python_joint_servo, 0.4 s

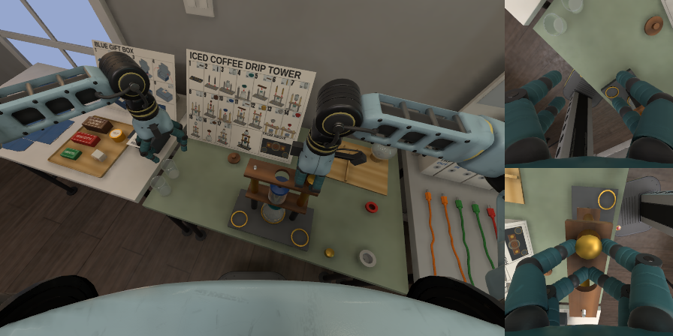R joints 75 48 -78 127 -97 96 91, 362 -131 1063, -1 0 -100, -97 22 1, 22, tips 18 -19 130, 19 19 131, -19 4 125, -19 -5 126. L joints 89 57 -94 107 -92 86 -10, 464 239 1052, 0 0 -100, 50 -87 0, 62, tips 19 39 131, 19 -39 131, -19 -39 131, -19 39 131. Torso joints 811. Base. Head 0 58. Camera 124 0 1497, 53 0 -85, 0 -100 0
right.servo_j([1.316, 0.841, -1.364, 2.223, -1.691, 1.682, 1.584])
right.gripper.move(0.022)
right.move_thumb(0.018, -0.019, 0.130)
right.move_index(0.019, 0.019, 0.131)
right.move_middle(-0.019, 0.004, 0.125)
right.move_ring(-0.019, -0.005, 0.126)
left.servo_j([1.558, 0.997, -1.634, 1.860, -1.599, 1.502, -0.182])
left.gripper.move(0.062)
left.move_thumb(0.019, 0.039, 0.131)
left.move_index(0.019, -0.039, 0.131)
left.move_middle(-0.019, -0.039, 0.131)
left.move_ring(-0.019, 0.039, 0.131)
torso.move(0.811)
base.move(0.000, 0.000, 0.000)
head.move(0.001, 1.012)

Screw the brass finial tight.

right.servo_j([1.315, 0.843, -1.365, 2.222, -1.693, 1.682, 1.589])
right.gripper.move(0.026)
right.move_thumb(0.018, -0.022, 0.130)
right.move_index(0.019, 0.023, 0.131)
right.move_middle(-0.019, 0.007, 0.126)
right.move_ring(-0.019, -0.009, 0.126)
left.gripper.move(0.063)
left.move_index(0.019, -0.040, 0.131)
head.move(-0.001, 1.010)
